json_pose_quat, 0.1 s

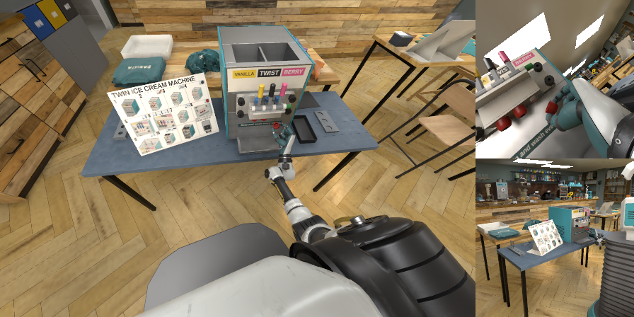R 540 -400 859, 91 30 27, 13 -85 52, 13, tips 15 28 124, 15 66 126, 6 45 62, -10 42 56, -22 41 51. Base. Head -20 52. Camera 95 -30 1386, 52 -21 -83, -34 -94 2
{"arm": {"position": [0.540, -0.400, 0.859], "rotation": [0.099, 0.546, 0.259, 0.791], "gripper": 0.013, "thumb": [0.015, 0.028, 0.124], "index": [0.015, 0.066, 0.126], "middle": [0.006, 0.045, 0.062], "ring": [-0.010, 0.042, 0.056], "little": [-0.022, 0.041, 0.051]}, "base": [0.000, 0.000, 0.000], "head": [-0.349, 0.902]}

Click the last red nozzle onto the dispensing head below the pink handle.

{"arm": {"position": [0.547, -0.392, 0.863], "rotation": [0.014, 0.520, 0.163, 0.838], "gripper": 0.000, "thumb": [0.016, 0.040, 0.121], "index": [0.016, 0.054, 0.123], "ring": [-0.011, 0.043, 0.056], "little": [-0.021, 0.041, 0.052]}}
